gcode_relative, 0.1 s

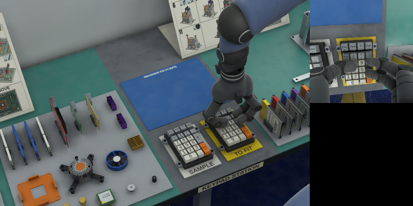R 631 -26 891, 0 -7 -100, 0 -100 7, 19, tips 0 -21 159, 15 20 160, -15 19 160. Camera -237 438 1964, 67 -19 -72, -31 -95 -3

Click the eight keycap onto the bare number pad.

G91 G1 X0.0 Y0.1 Z-3.2 A-0.2 B0.0 C0.0 S18.6
